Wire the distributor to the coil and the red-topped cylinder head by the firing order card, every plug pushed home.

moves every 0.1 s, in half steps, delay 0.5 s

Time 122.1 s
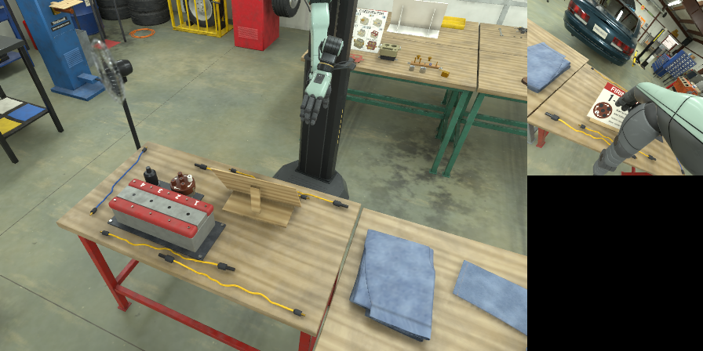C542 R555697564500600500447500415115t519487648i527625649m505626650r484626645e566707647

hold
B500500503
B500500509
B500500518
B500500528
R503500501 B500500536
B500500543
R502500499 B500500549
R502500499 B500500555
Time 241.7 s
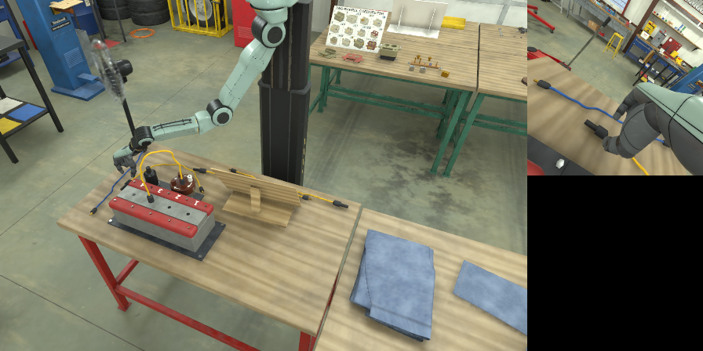C542 R337773565492599494407494535024t520526648i520586650m508552588r487549577e449715596

R548414531508450516500
R556414536508452516500
R559412538507454519500
R562414539507454519500
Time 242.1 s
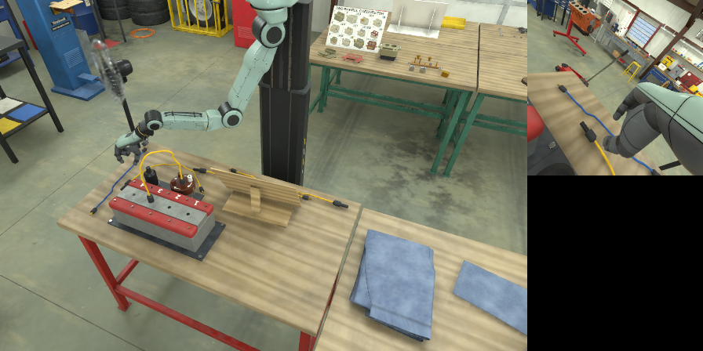C542 R342758568483598495401483501023t520527648i520586650m508552589r487548579e459723604

R563416541506456517500
R560422540506462517500
R552436534506468513500
R539454525504476510500
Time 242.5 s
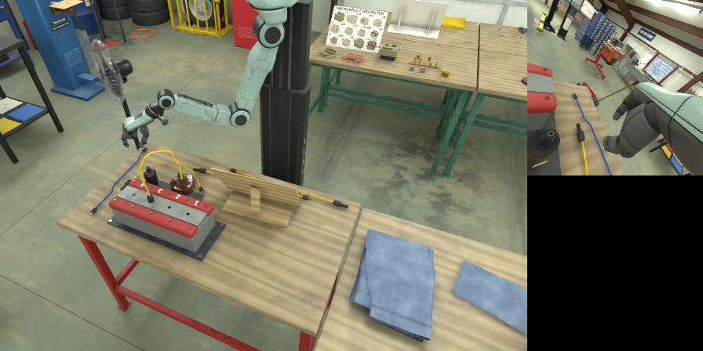C542 R353738575471596493411471464023t520527648i520586650m508553589r487548579e469728612

R526468519504484507500
R516480511502490503500
hold
hold
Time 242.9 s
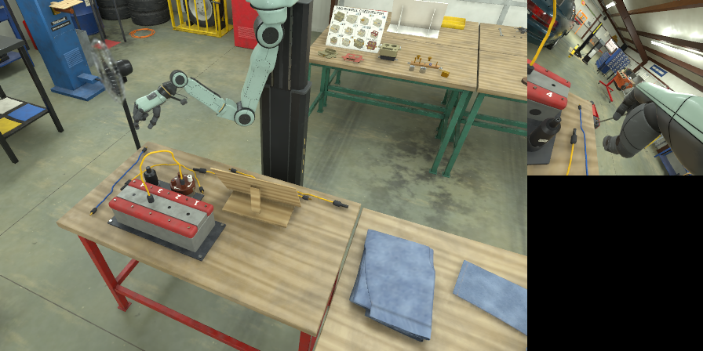C542 R366720583460591488432462438023t520527648i520586650m508553589r487548579e475731618

R498500501
hold
R500500500
B500500505
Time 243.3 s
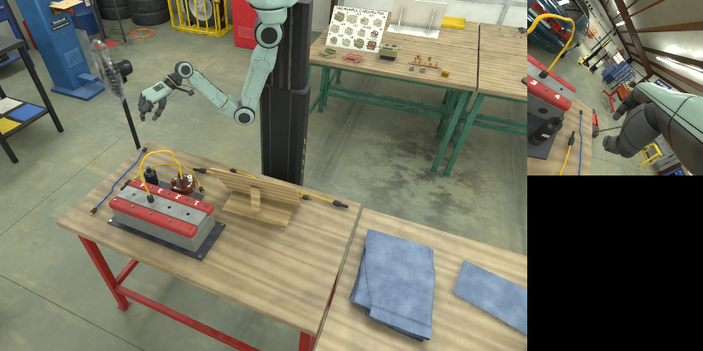C542 R372713587456589485441460430023t520527648i520586650m508553589r487548579e475731621

B500500511
B500500517
B500500522
R502500499 B500500527
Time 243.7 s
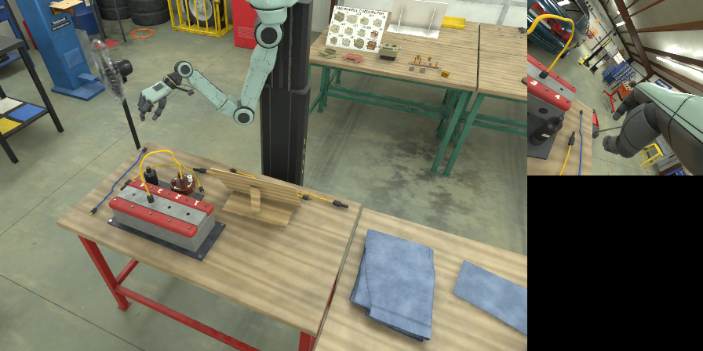C542 R371713587457589485441460430023t520527648i520586650m508553589r487548579e475731621

B500500532
R501500497 B500500538
B500500542
B500500546
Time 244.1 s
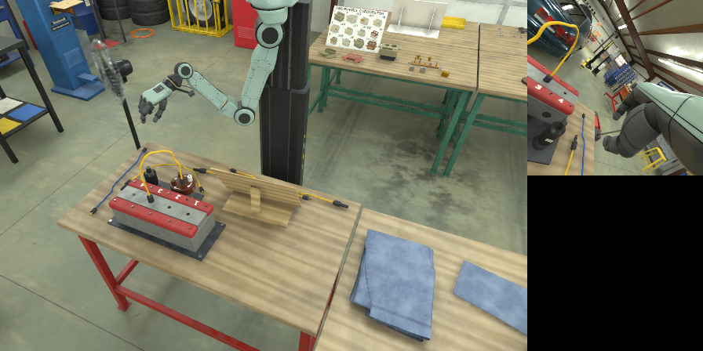C542 R373713582458589484444460428023t520527648i520586650m508553589r487548579e475731620

B500500550
B500500554
R502498499 B500500557
B500500560
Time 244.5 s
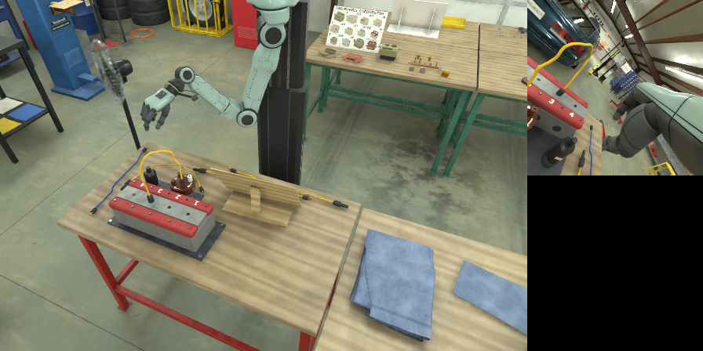C542 R381714567460589479452460422023t520527648i520586650m508553589r487548579e478731616

B500500563
B500500565
B500500566
B500500567
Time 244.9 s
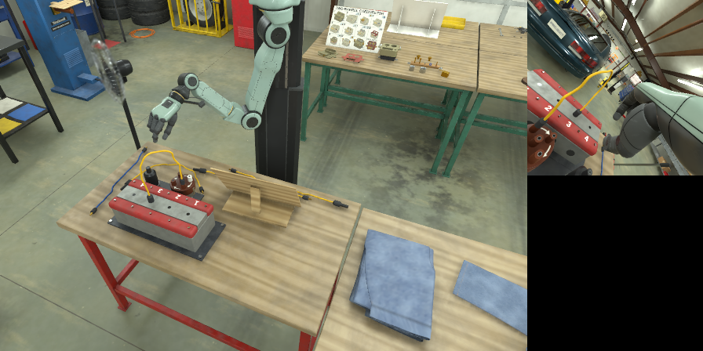C542 R394714546463589473464460416023t520527648i520586650m508553589r487548579e482731611

B500500568
B500500569
B500500569
B500500568
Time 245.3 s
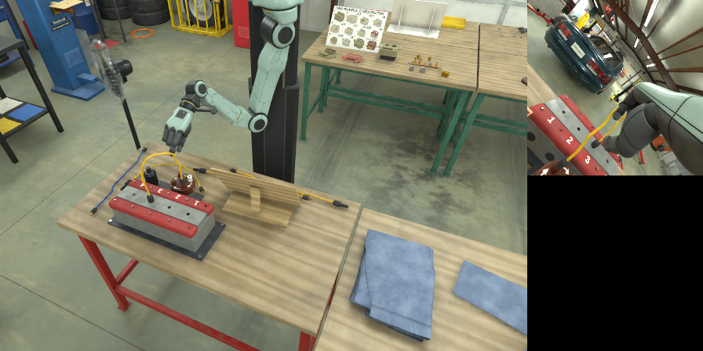C542 R414713525469589466482460410023t520527648i520586650m508553589r487548579e488731605

B500500567
B500500565
B500500563
B500500560
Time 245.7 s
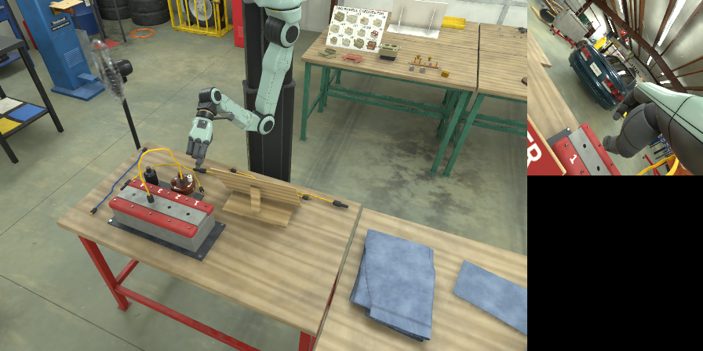C542 R441713506477589461501460408023t520527648i520586650m508553589r487548579e495731600

B500500558
B500500555
B500500551
B500500547
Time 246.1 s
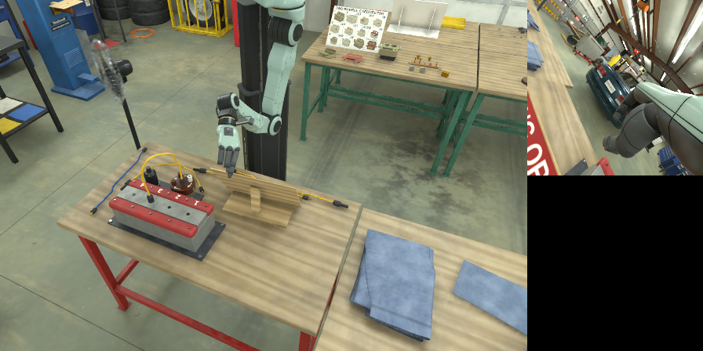C542 R470713494486589457520460411023t520527648i520586650m508553589r487548579e504731597

B500500543
B500500538
B500500533
R497500500 B500500528
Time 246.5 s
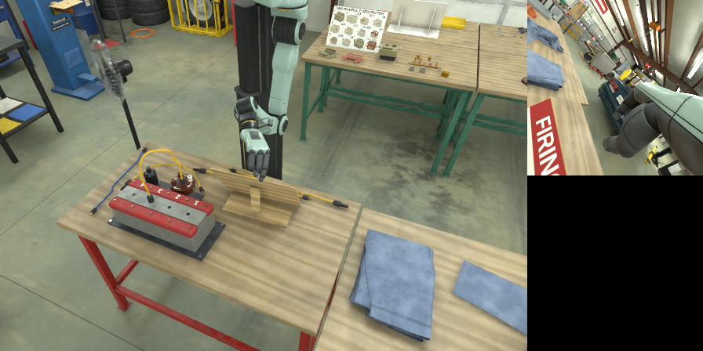C542 R496713489493589455535460415023t520527648i520586650m508553589r487548579e512731596

B500500523
B500500518
B500500512
B500500507
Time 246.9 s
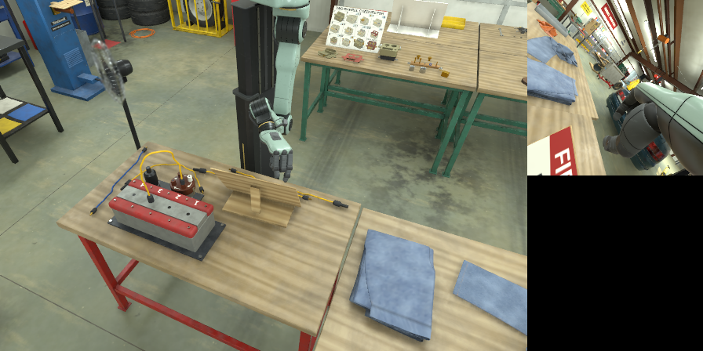C542 R515713488499589455546460421023t520527648i520586650m508553589r487548579e518731597

B498500502
B492500500
B484500499
R494498503 B475500499
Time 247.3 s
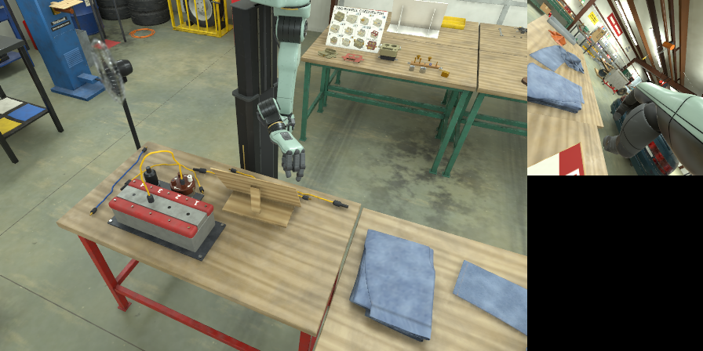C542 R525713488502589455551460424023t520527648i520586650m508553589r487548579e521731597

B467500498
B459500498
B453500499
B448500499
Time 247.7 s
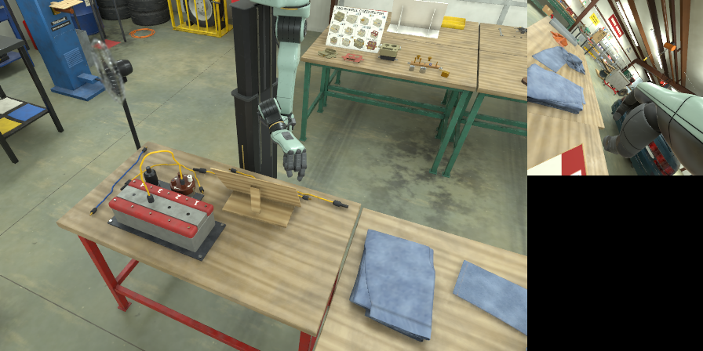C542 R525714489502589455552460424023t520527648i520586650m508553589r487548579e520731598

B444500498
B441500498
B440500498
B441500498
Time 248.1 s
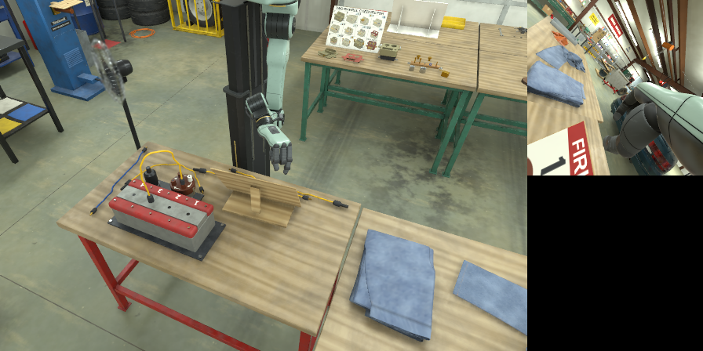C542 R512714500502589455551460424023t520527648i520586650m508553589r487548579e509731607

B443500498
B446500499
B450500499
B456500499
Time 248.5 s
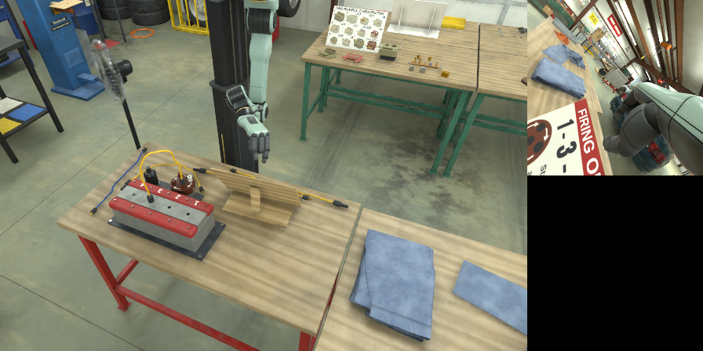C542 R491713516502589455551460424023t520527648i520586650m508553589r487548579e490731623

B462500499
B470500499
B478500499
B487500500
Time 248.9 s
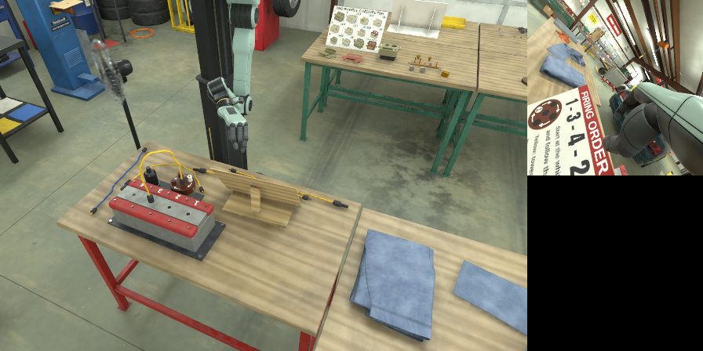C542 R472713533502589454551460424023t520527648i520586650m508553589r487548579e470731639

B496500499
B500500495
B501500489
B500500482
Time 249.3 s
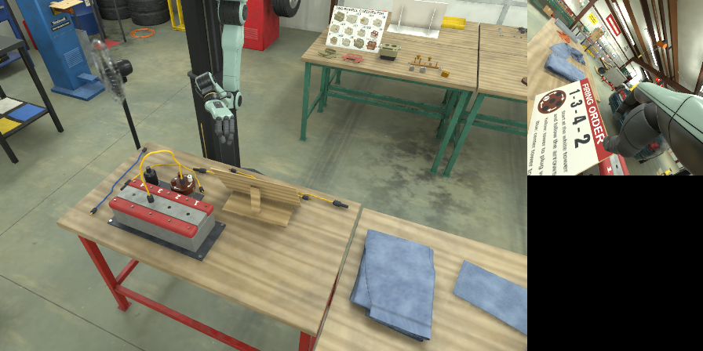C542 R459713543502589454550460424023t520527648i520586650m508553589r487548579e457731651

B500500474
B500500467
B500500462
R500500500 B500500456
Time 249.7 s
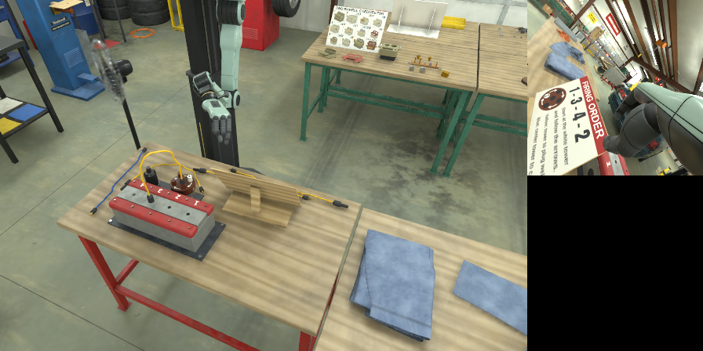C542 R457714544501589455550460423023t520527648i520586650m508553589r487548579e454731653

B500500451
R497500501 B500500446
B500500443
B500500439
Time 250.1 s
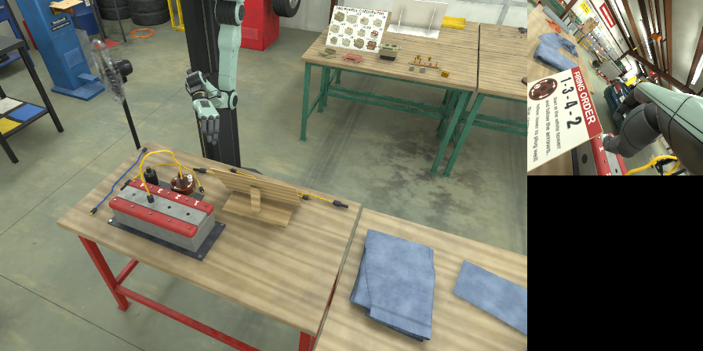C542 R443713544498589455543460419023t520527648i520586650m508553589r487548579e451731652

B500500436
B500500434
B500500434
B500500434
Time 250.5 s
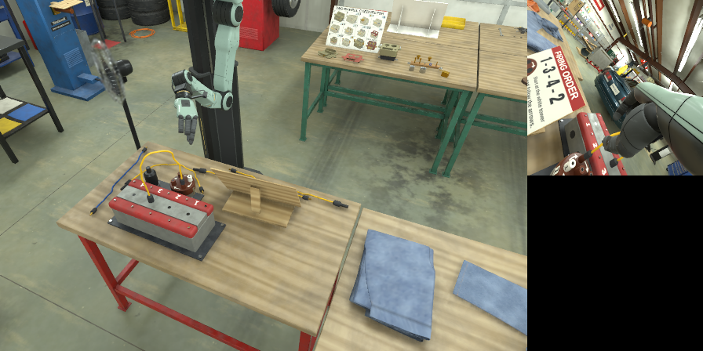C542 R419713546490589456530460413023t520527648i520586650m508553589r487548579e445731652

B500500434
B500500435
B500500437
B500500440
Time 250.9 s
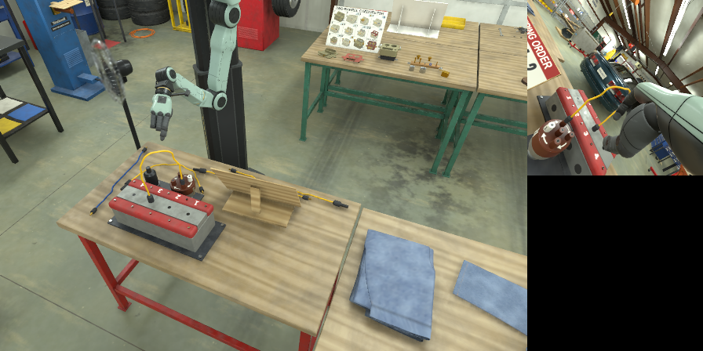C542 R390713555482589458512460409023t520527648i520586650m508553589r487548579e436731654

B500500444
B500500448
B500500453
B500500458
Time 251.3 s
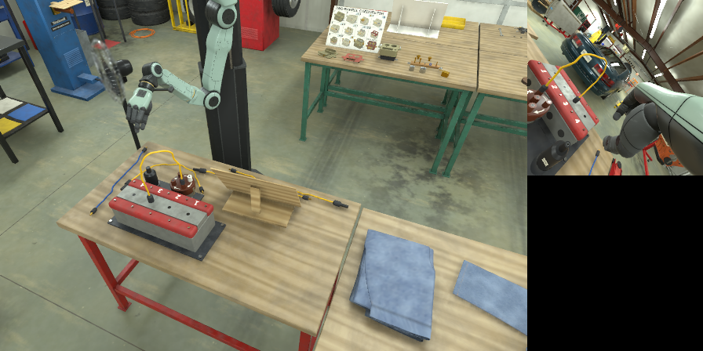C542 R363713569474589463493460409023t520527648i520586650m508553589r487548579e428731657

B500500464
B500500470
R502500498 B500500477
B500500484
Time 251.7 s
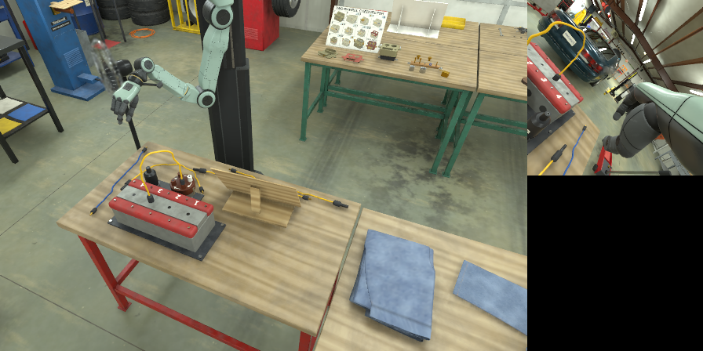C542 R343713586468589468478460411023t520527648i520586650m508553589r487548579e422731661

B500500491
R502500500
hold
hold
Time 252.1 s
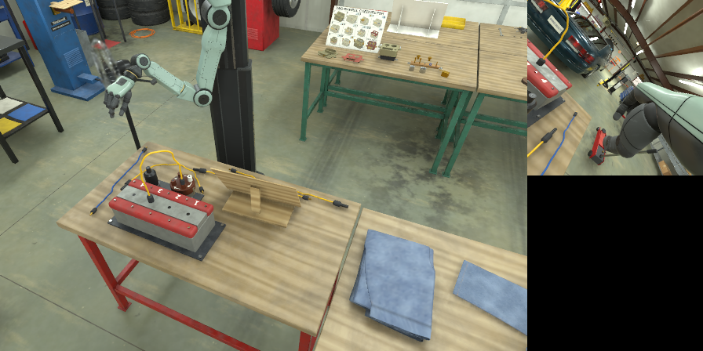C542 R332713597465589471468460414023t520527648i520586650m508553589r487548579e418731664

hold
R500506500e500508500
R500522500e500522500
R500538500e500536500
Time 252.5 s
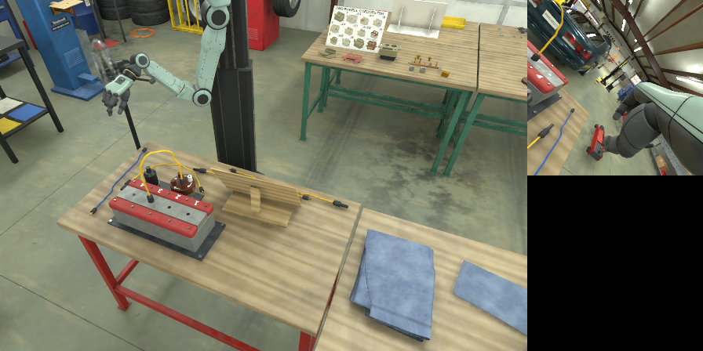C542 R330714600464589472466460415023t520527648i520586650m508553589r487548579e417731665

R500548500e504542501
R500550500e507542503
R500544500e504540501
R500538502e500540500
R500538502e498540500
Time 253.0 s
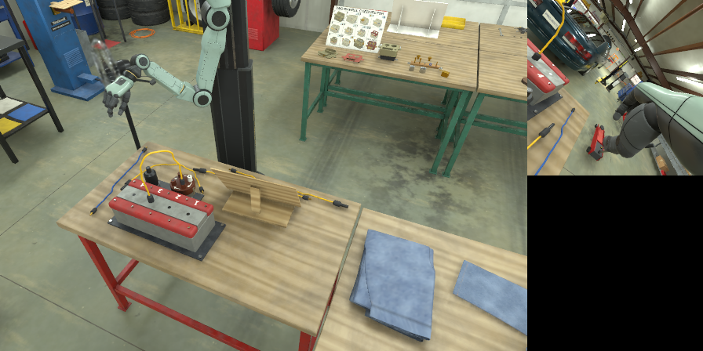C542 R330716600464589472466460415023t520527648i520586650m508553589r487548579e417733665

R500534500e496540499
R500524500e491534496
R500508500
hold
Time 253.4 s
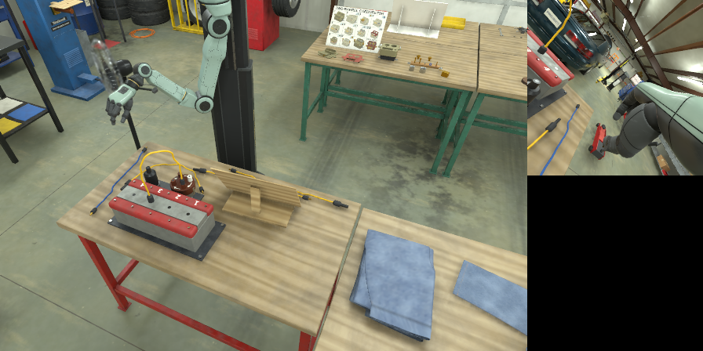C542 R330727600464589472466460415023t520527648i520586650m508553589r487548579e418742666

hold
hold
hold
R500502498501492504500
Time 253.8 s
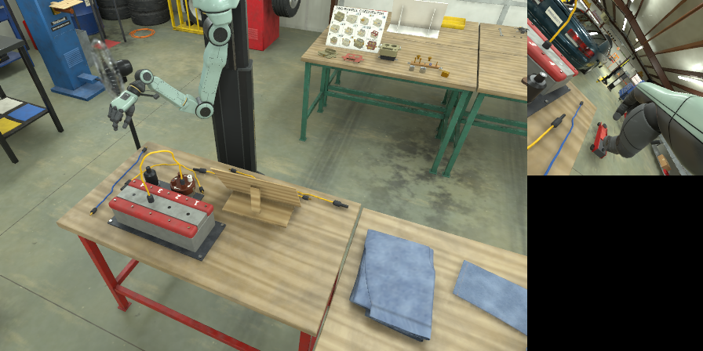C542 R330734600464589472466460415023t520527648i520586650m508553589r487548579e417751665

R501504498504482509500
R505508495506474515500
R508516490506468517500
R510528483509460520500
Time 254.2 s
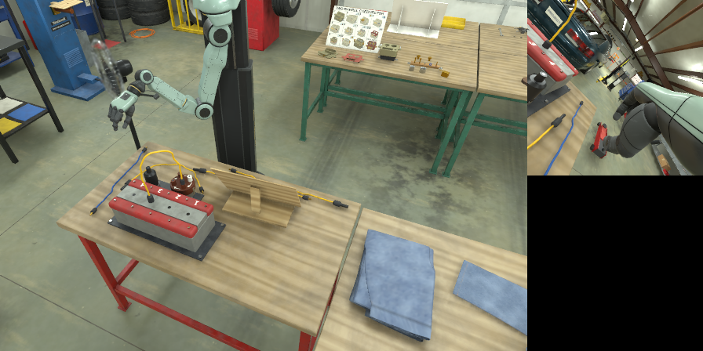C542 R330734600464589472466460415023t520527648i520586650m508553589r487548579e417751665

R515536476509454522500
R517546469507452523500
R518554463507452523500
R519562458507452523500
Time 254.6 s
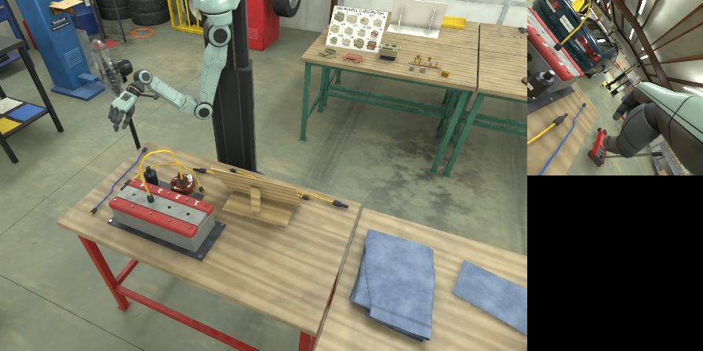C542 R330734599461587470480460410023t520527648i520586650m508553589r487548579e416751665

R519568458506452523500
R517572457506452523500
R513574458506452523500
R509578459506452525500
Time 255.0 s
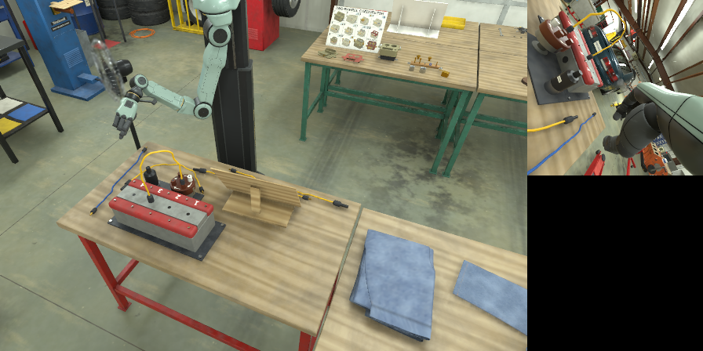C542 R333742594458582462517466407023t520527648i520586650m508553589r487548579e415751665

R507580461506452523500
R503570470505460521500
R499554478502468518500
R497538486503476512500
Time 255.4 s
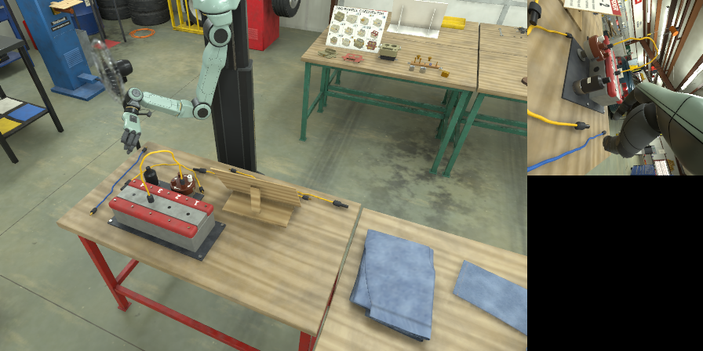C542 R337757584459577451555478420023t520527648i520586650m508553589r487548579e414750663

R496526493502484508500
R499514496501492504500
hold
hold
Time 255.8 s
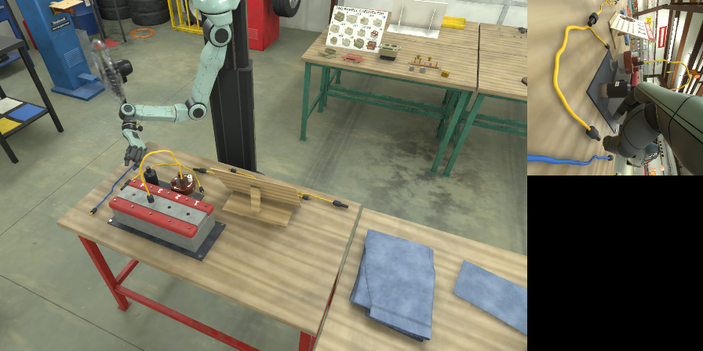C542 R339774575465572440582493444023t520527648i520586650m508553589r487548579e408747658

hold
hold
R494514491
R489528480500500502500
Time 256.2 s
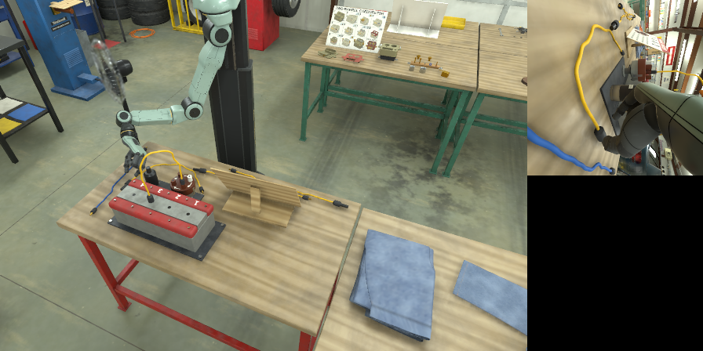C542 R338780572469570436589499455023t520527648i520586650m508553589r487548579e405745656

R489532478
R491528480
R492522485
R496518491
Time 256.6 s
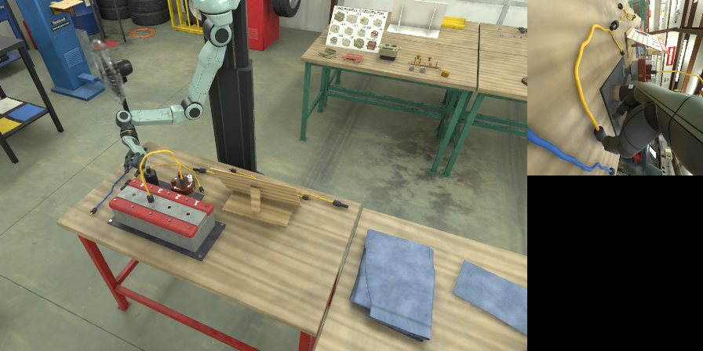C542 R338780572469571437589499455023t520527648i520586650m508553589r487548579e405745656

R499514494
R500510498502500500500
R498506500
hold
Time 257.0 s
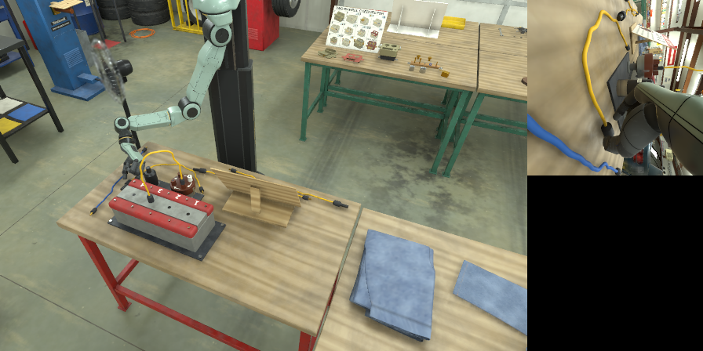C542 R336787567468571437589500455023t520527648i520586650m508553589r487548579e402743653

R500502500
hold
hold
hold
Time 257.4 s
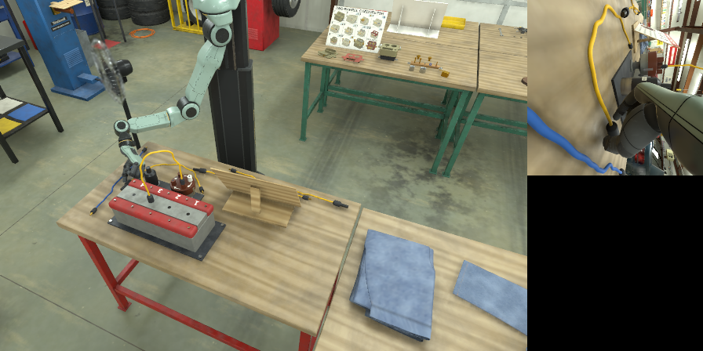C542 R335790566468571437589500455023t520527648i520586650m508553589r487548579e401742652

Rt500504500i500496500
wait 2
Rt500503500i500496500
Rt500503500
Ri500496500
Rt500503500i501496500
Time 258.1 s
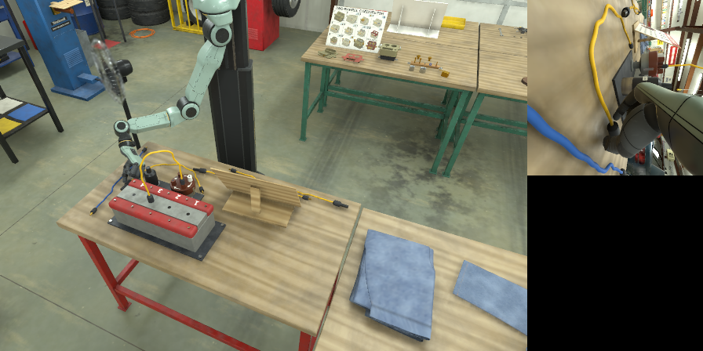C542 R335790566468571437589500455022t520527648i520585650m508553589r487548579e401742652

Rt500503500i501496500
Rt500503500i501495500
Rt500504500i501495500
Ri501495500
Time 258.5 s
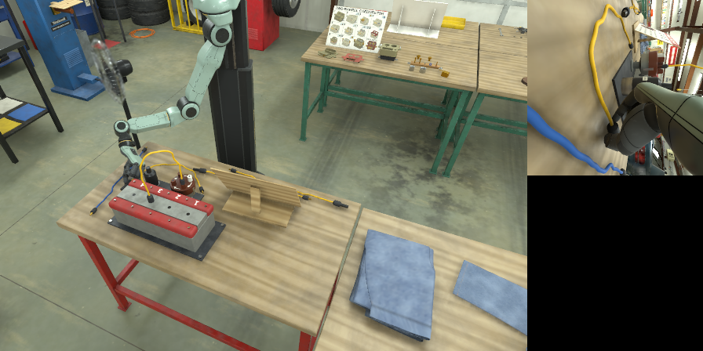C542 R335790566468571437589500455015t520532648i520580650m508553589r487548579e401742652

Rt500505499i501493498
Rt502518494i503480493m500500497r500500498
Rt503530488i505468486m500500496r500500496
Rt504534486i506466485
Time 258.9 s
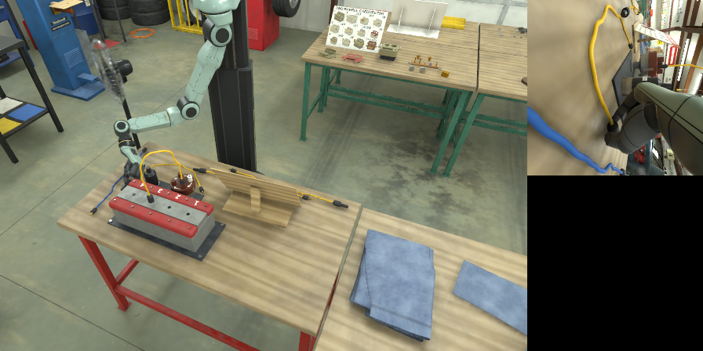C542 R335790566468571437589500455011t520535648i521577650m508553589r487548579e401742652

Ri505465484m500500496r500500496
Rm500500496r500500497
Rt507532487m500500496r500500497
Rt507527490i505472489m500500496r500501497
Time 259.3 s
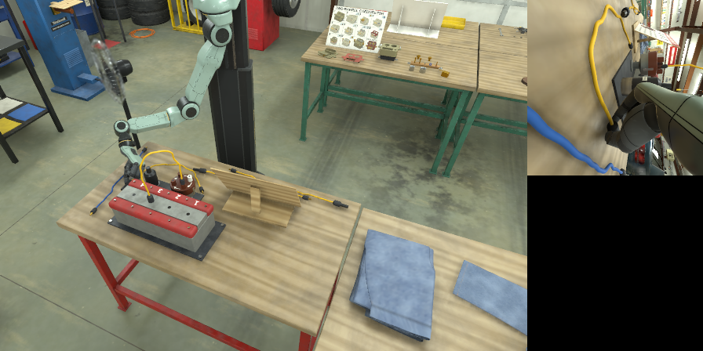C542 R335790566468571437589500455008t520537648i521575650m508553588r487548578e401742652

Rm500500496r500501497
Rt507530488i506469487r500501497
Rt505530489i506470488m500500497r500501497
R500498500t504532487i506468486m500501497
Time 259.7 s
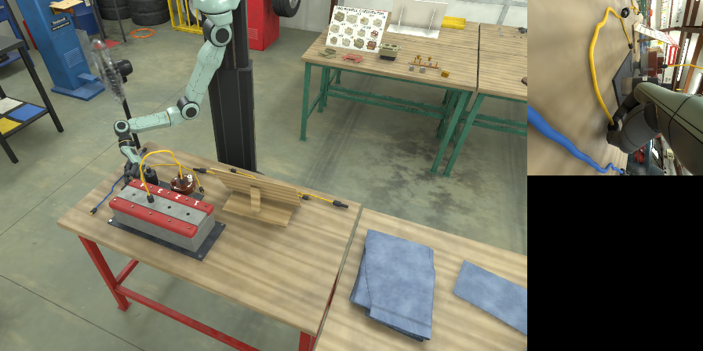C542 R335790567468571437589500455007t517538648i521574650m508553583r487548573e401742652

R500488500501502498500t504531488i506469487r500501498
R498474499503502493500t503524492i504476491m500501498r500501498
R499452496504504489500t502517495i503483494m500501498
R499432494505508485500t502515496i503485495m500500499r499501499
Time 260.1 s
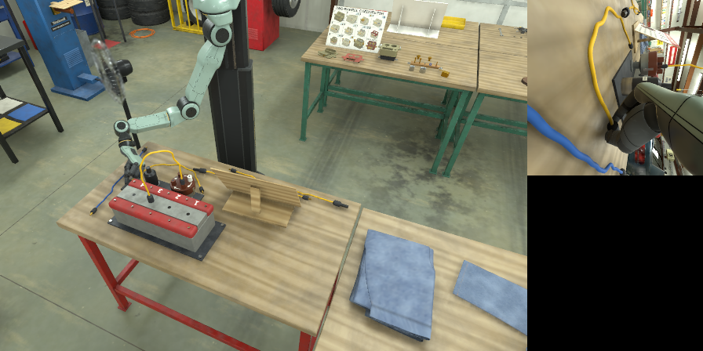C542 R335790567468571437589500455007t520537648i521574650m508553578r487550570e401742652

R502414489507512478500
R504398483510514473500t502519494i503481494m500500501r500501501
R506390474511516471500t502518495i502483495
R508390465511518469500t503522493i503480493
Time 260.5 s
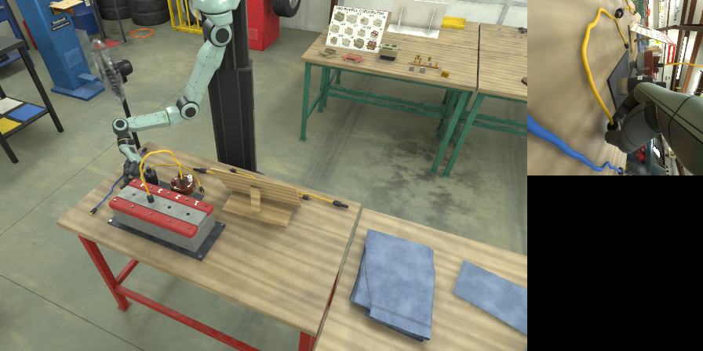C542 R335786566470573439589498454008t520537648i521574650m508554575r487551567e400742652

R512394456513520466500t503525491i504476491
R517398449514522464500t503528490i504473489
R522406443515522461500t504531488i505469487
R522414437515524461500t505534486i506466485
